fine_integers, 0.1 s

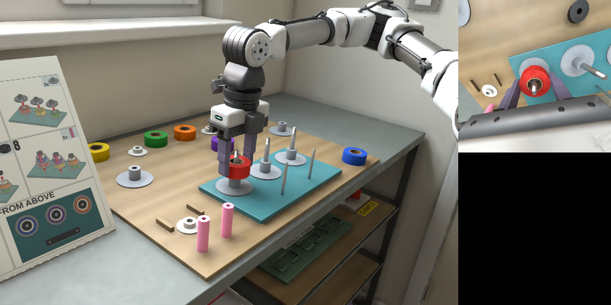R 612 148 72, 0 0 -100, -4 -100 0, 57. Base. Camera 185 676 404, 59 -70 -41, -74 -67 7
61207,14776,7214,-31397,597,-23,5676,0,0,0

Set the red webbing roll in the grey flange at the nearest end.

61207,14776,6514,-31397,591,-18,4888,-6,-9,0
